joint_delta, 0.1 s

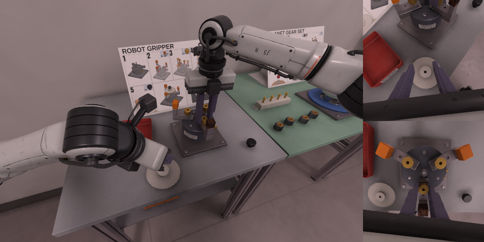R joints 94 18 -86 73 -87 97 45, 537 -86 126, 0 0 -100, 18 -98 0, 24. L joints 63 32 -64 134 -128 99 59, 409 53 100, 45 -23 -86, -46 -89 0, 47. Torso joints 360. Head -1 43. Camera 152 -2 475, 73 -1 -68, -2 -100 0

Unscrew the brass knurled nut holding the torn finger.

R497498504496496503208476 L500500500499500500500500 E499500
